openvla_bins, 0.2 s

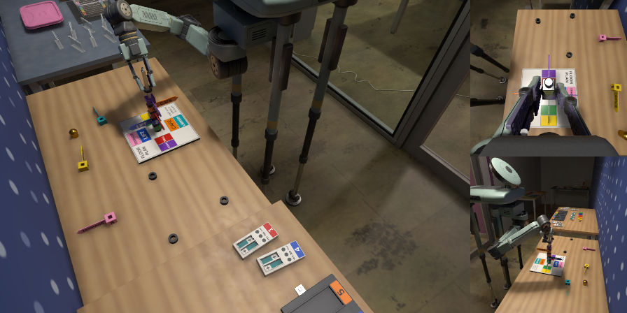R -320 -262 1149, 30 91 30, -86 39 -34, 28. Base. Camera 944, 0 -65 -76

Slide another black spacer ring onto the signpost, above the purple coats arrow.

128 138 140 128 128 128 40 128 128 128
